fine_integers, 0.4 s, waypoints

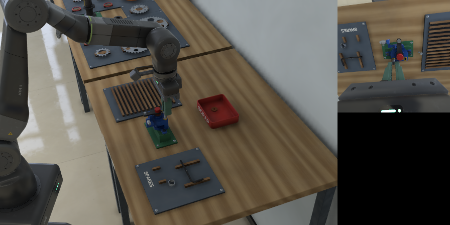R 530 181 100, -1 -1 -100, -41 91 -1, 9. Base. Camera 662 -853 941, -9 77 -63, 100 8 -5
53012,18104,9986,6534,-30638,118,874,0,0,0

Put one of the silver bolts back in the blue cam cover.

53065,18031,9083,6533,-30643,114,0,1,15,1
